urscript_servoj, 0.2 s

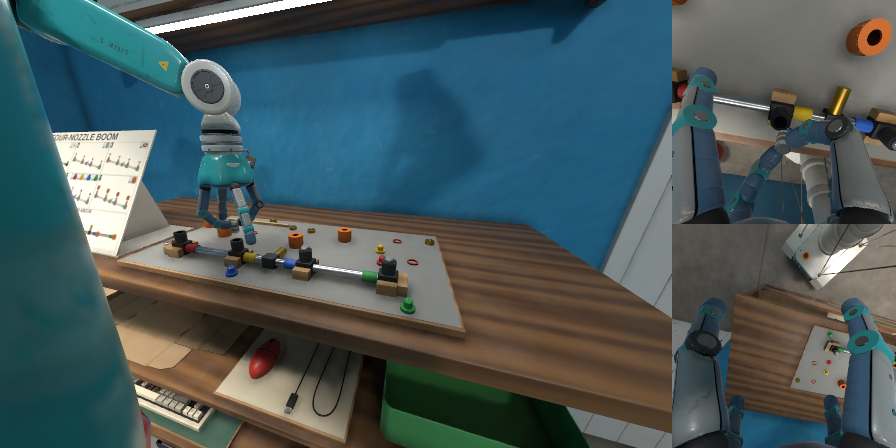R joints 124 34 -79 77 123 -99 -19, 418 -21 360, 0 0 -100, 0 100 0, 126, tips 0 -73 123, 72 0 123, 0 72 123, -72 0 123. L joints 68 118 -86 133 -85 64 26, 267 473 90, 0 0 -100, 100 -6 0, 9, tips 0 11 111, 80 0 120, 0 -12 112, -79 0 120. Torso joints 413. Base. Head 47 19. Camera 140 68 227, 64 69 -33, 73 -68 0
servoj([2.1574, 0.5913, -1.3785, 1.3377, 2.1544, -1.7197, -0.3252]) # right
rq_move(0) # right
set_thumb([0.000, -0.073, 0.123]) # right
set_index([0.072, 0.000, 0.123]) # right
set_middle([0.000, 0.072, 0.123]) # right
set_ring([-0.072, 0.000, 0.123]) # right
servoj([1.1934, 2.0532, -1.4950, 2.3196, -1.4753, 1.1249, 0.4492]) # left
rq_move(236) # left
set_thumb([0.000, 0.011, 0.111]) # left
set_index([0.080, 0.000, 0.120]) # left
set_middle([0.000, -0.012, 0.112]) # left
set_ring([-0.079, 0.000, 0.120]) # left
set_torso([0.413])
set_base([0.000, 0.000, 0.0000])
set_head([0.8204, 0.3314])

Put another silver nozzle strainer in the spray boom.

servoj([1.1824, 2.0473, -1.5033, 2.3098, -1.4847, 1.1106, 0.4437]) # left
rq_move(255) # left
set_thumb([0.000, 0.007, 0.109]) # left
set_middle([0.000, -0.006, 0.108]) # left
